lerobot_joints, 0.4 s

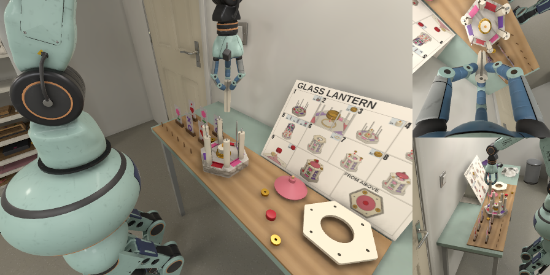R joints 9 12 109 3 52 -119, 426 -66 282, 0 1 -100, -32 95 1, 16, tips 0 -16 145, 14 8 145, -15 9 145. Torso joints 285. Base. Camera 28 -536 513, 44 69 -58, 81 -58 -7
{"j1.pos": 9.3, "j2.pos": 11.6, "j3.pos": 108.9, "j4.pos": 2.6, "j5.pos": 52.3, "j6.pos": -119.3, "grip.pos": 11, "thumb_x.pos": 0.0, "thumb_y.pos": -15.5, "thumb_z.pos": 145.5, "index_x.pos": 13.9, "index_y.pos": 7.9, "index_z.pos": 145.2, "middle_x.pos": -14.5, "middle_y.pos": 8.7, "middle_z.pos": 145.4, "t1.pos": 285.4, "forward.pos": 0.0, "left.pos": 0.0, "turn_left.pos": 0.0}

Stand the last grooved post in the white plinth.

{"j1.pos": 12.9, "j2.pos": 15.2, "j3.pos": 106.2, "j4.pos": 2.4, "j5.pos": 51.5, "j6.pos": -135.9, "grip.pos": 1, "thumb_x.pos": 0.0, "thumb_y.pos": -5.8, "thumb_z.pos": 140.8, "index_x.pos": 2.2, "index_y.pos": 1.0, "index_z.pos": 138.6, "middle_x.pos": -1.5, "middle_y.pos": 0.7, "middle_z.pos": 138.4, "t1.pos": 285.5, "forward.pos": 0.0, "left.pos": 0.0, "turn_left.pos": 0.0}
